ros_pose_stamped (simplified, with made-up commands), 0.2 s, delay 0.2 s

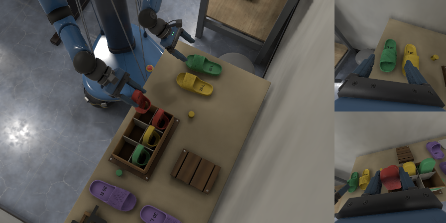R 569 48 253, 51 68 -53, 78 -63 -5, 48. L 340 290 106, 42 66 -62, 85 -53 0, 84. Base. Camera 1005 60 1367, -31 7 -95, 21 98 0
right_pose: {position: {x: 0.5691, y: 0.0477, z: 0.2531}, orientation: {x: -0.794, y: -0.365, z: -0.428, w: 0.231}}
right_gripper: {position: 0.0479}
left_pose: {position: {x: 0.3398, y: 0.2904, z: 0.1060}, orientation: {x: -0.788, y: -0.434, z: -0.383, w: 0.210}}
left_gripper: {position: 0.0836}
base: {forward: 0.0000, left: 0.0000, turn_left: 0.000}

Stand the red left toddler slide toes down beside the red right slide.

right_pose: {position: {x: 0.5694, y: 0.0477, z: 0.2462}, orientation: {x: -0.794, y: -0.365, z: -0.428, w: 0.231}}
right_gripper: {position: 0.0456}
left_pose: {position: {x: 0.3410, y: 0.2922, z: 0.1025}, orientation: {x: -0.788, y: -0.434, z: -0.384, w: 0.210}}
base: {forward: 0.0001, left: -0.0001, turn_left: 0.000}
